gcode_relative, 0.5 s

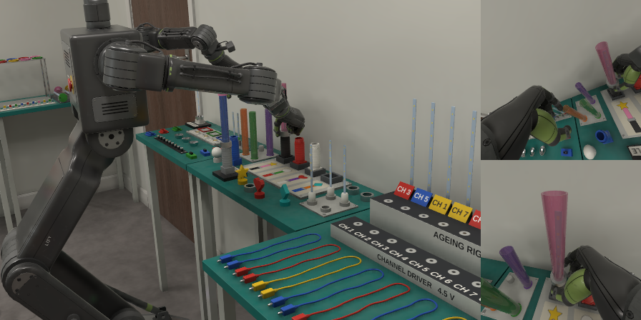R 596 114 860, -2 57 -82, 100 3 -1, 21, tips 14 22 124, 16 73 125, 6 43 71, -10 40 63, -22 39 57. L 473 239 985, 0 0 -100, -92 -39 0, 20, tips 15 -22 124, 15 -72 125, 6 -43 74, -10 -40 66, -21 -39 59. Base. Camera -184 -1518 1352, 34 89 -31, 93 -37 -6

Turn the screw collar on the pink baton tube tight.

T1 G91 G1 X0.1 Y0.8 Z-0.2 A0.3 B0.0 C2.8 S15.4
T1 M100 (thumb) 1.7 4.9 -0.8
T1 M100 (index) -0.1 -5.1 -0.8
T1 M100 (middle) 0.0 0.0 3.1
T1 M100 (ring) 0.1 1.0 1.8
T1 M100 (little) 0.1 -0.6 1.7
T2 G91 G1 X-0.1 Y0.4 Z-0.1 A0.0 B0.0 C0.0 S20.9
